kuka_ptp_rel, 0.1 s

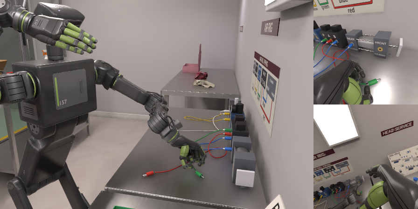R joints 101 63 -34 130 -84 82 -76, 335 -138 481, 21 80 -56, 98 -19 10, 96, tips 15 -12 123, 21 106 124, 4 106 125, -13 107 122, -28 104 102. L joints 58 23 -70 89 17 -92 128, 607 123 21, 41 -25 -88, -48 -88 2, 12, tips 17 -28 106, 17 -67 108, 6 -43 74, -10 -40 66, -21 -39 60. Torso joints 465. Base. Camera 941 -680 520, -51 81 -28, 84 53 0

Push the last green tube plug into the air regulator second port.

R: PTP_REL {A1 0.11, A2 -0.06, A3 0.00, A4 -0.02, A5 0.03, A6 0.08, A7 0.05}
L: PTP_REL {A1 0.56, A2 -0.36, A3 -1.46, A4 -1.70, A5 0.48, A6 1.48, A7 0.86}
L: GRIP(12.6)
